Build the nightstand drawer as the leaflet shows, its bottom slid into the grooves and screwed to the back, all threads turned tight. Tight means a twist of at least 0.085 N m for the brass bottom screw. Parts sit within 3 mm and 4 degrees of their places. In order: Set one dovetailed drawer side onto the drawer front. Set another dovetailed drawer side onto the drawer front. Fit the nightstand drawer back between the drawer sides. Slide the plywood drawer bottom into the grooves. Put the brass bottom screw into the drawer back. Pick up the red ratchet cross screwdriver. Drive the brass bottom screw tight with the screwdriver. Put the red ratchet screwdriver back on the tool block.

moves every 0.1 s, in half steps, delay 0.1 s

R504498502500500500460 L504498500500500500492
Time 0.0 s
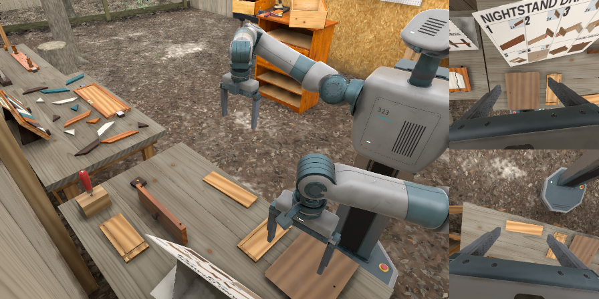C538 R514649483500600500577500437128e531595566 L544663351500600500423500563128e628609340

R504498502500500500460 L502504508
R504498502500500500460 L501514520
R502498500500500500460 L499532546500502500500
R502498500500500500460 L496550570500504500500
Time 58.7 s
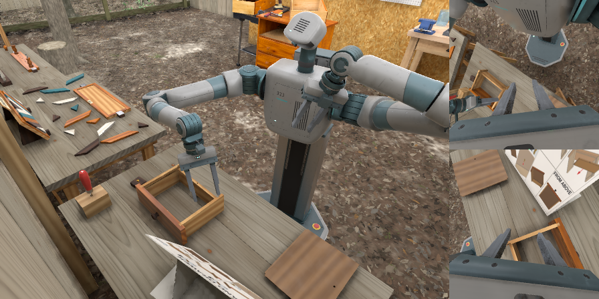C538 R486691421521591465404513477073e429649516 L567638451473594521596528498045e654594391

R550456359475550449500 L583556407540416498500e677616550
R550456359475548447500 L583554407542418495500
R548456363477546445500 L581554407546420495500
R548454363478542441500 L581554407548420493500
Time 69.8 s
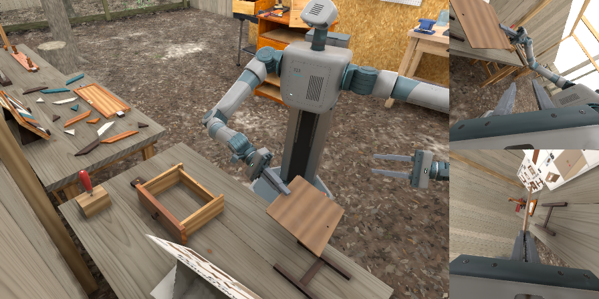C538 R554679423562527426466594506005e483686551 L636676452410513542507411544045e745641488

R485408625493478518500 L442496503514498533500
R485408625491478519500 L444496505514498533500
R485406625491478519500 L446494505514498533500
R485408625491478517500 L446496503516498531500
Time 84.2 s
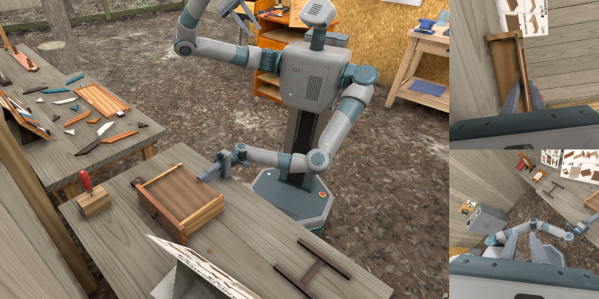C538 R531581531561566456424565493030e455608589 L473709461431500428500400500030e602703487

L506496504
L521496517
L536498532
L547498543e526522500
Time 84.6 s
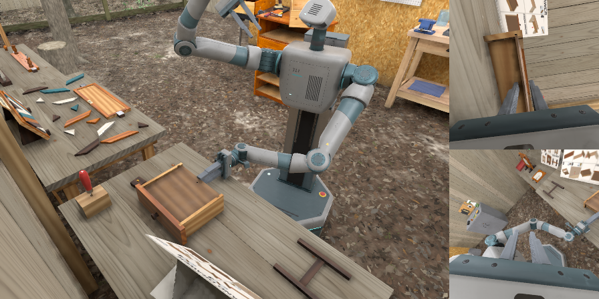C538 R531581531561566456424565493030e455608589 L475709462431500428500400500030e604704487

L547498541e524518501
L534498530e514512499
hold
hold
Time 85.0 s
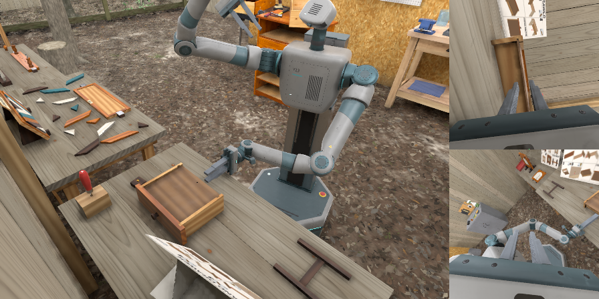C538 R531581531561566456424565493030e455608589 L481709468431500428500400500030e607707487

hold
L502496500
hold
R504494502 L502494500
R504486500e498492502 L502486500e498488502
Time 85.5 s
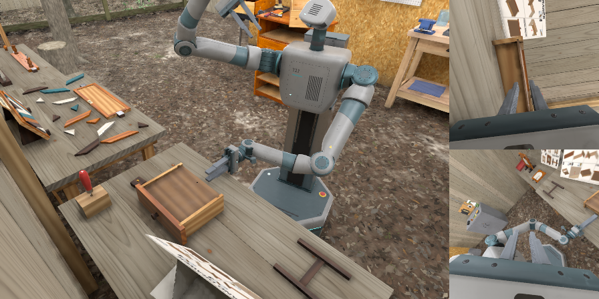C538 R531581531561566456424565493030e456608589 L481709469431500428500400500030e607707486

R504474500e498478502 L502472500e498474502
R504458502e498464500 L502456502e498458502
R504446502e500452498 L504444502e496450502
R504432502e502442496 L504432502e496444500
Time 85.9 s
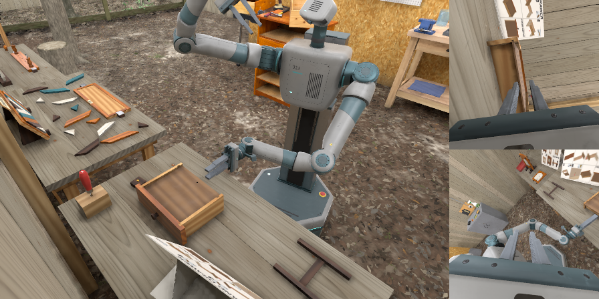C538 R531577531561566456424565493030e456604589 L481704469431500428500400500030e607704487

R504434500e502442496 L504434500e496442500
R504436502e502444498 L502436500e496442500
R504446502e498450500 L502444500e496444500
R504446502e498452500 L502446500e496446502
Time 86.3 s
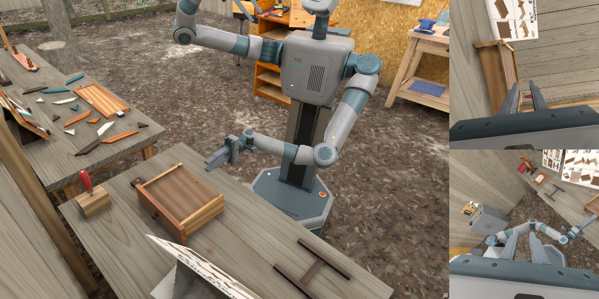C538 R531566531561566456424565493030e456594589 L481693469431500428500400500030e607694486

R504446502e498452500 L502446502e498446502
R506444500e500450498 L504444502e498446502
R506444500e500450498 L504444502e498446500
R506446500e500452498 L504444500e498446500
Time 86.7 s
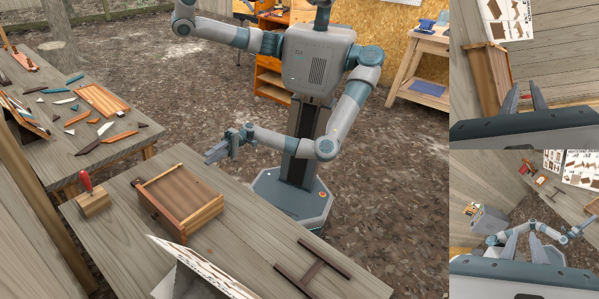C538 R531557531561566456424565493030e456585589 L481684469431500428500400500030e607685486

R504444502e500452500 L502444500e496446500
R504448502e498454500 L502446500e496448502
R504448502e498454500 L502446500e496448502
R504448502e498454500 L504448500e498448502
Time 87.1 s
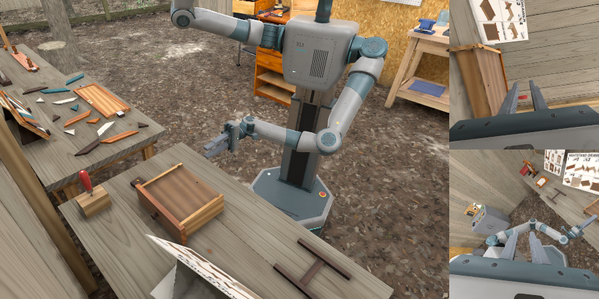C538 R531547531561566456424565493030e456574589 L481674469431500428500400500030e607674486

R504450502e498456500 L504450502e498448502
R504458502e494462502 L504458502e498450504
R504472500e496476502 L504472502e498464504
Le496480502
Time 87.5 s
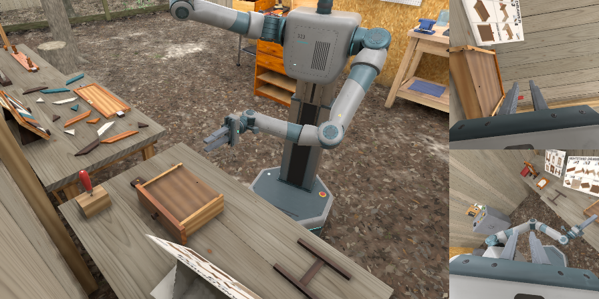C538 R531540531561566456424565493030e456568589 L481668469431500427500400500030e607668486

hold
L502496500
L502494500500500502500
hold
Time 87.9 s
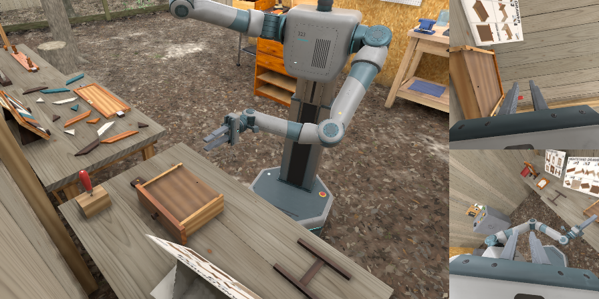C538 R531540531561566456424565493030e455566589 L481667469431500428500400500030e607665487

hold
R496512508498498504495 L520498503
R485530517498496506500 L542500501
R466558528499492512500 L578504501
R450580539499488518500 L608504502e586520467
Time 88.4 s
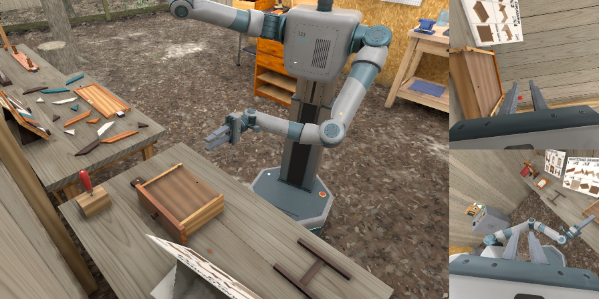C538 R529543532560567456423563492025e454569592 L485667469431499427501400500030e612667485

R439602548497486522500 L632506502e606522462
R433612552497484524500 L644504503e616518463
R429616554499482524500 L648506503e624520469
R427616554500482526500 L650506503e627516472
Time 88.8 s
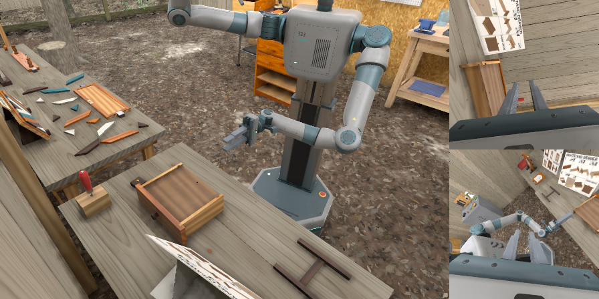C538 R520557539556572459418555485025e450578601 L503668469431500428501400500030e626670480

R427618554502480526500 L650508503e629512478
R427618554502480526500 L652508503e631506482
R427616554501480524500 L650506503e636500488
R427616556501480524500 L652508503e638494492
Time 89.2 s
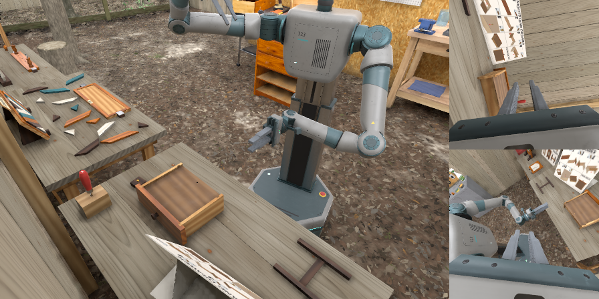C538 R507578548549579464413543475025e448591616 L528670470431500428500400500030e648672476

R427616556501480524500 L650506503e640486496
R425616557501480524500 L652508503e642478500
R425616555501480524500 L650508503
R425616555503480524500 L650508503
